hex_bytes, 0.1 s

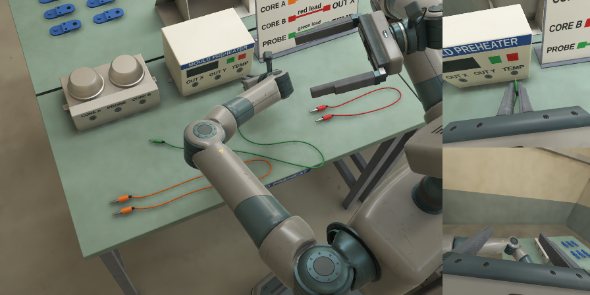R 196 684 602, -95 29 -13, -14 -1 99, 128. L 126 1207 989, -29 70 65, 91 0 40, 11. Base. Camera 1270, 3 86 51, 100 -3 0

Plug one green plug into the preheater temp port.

8008008008008008000008067F77FB800800800FFF800800800
